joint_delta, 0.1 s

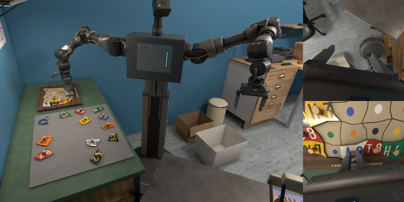R joints 82 130 -116 100 -57 0 -76, -2 -697 46, 0 0 -100, -71 -70 0, 15. L joints -13 118 6 120 -69 19 129, 360 522 257, 0 0 -100, 0 -100 0, 110. Torso joints 794. Base. Camera 1286 155 718, -88 -12 -46, -16 99 4

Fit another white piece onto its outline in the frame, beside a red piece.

R501500497501501498501495 B500500500
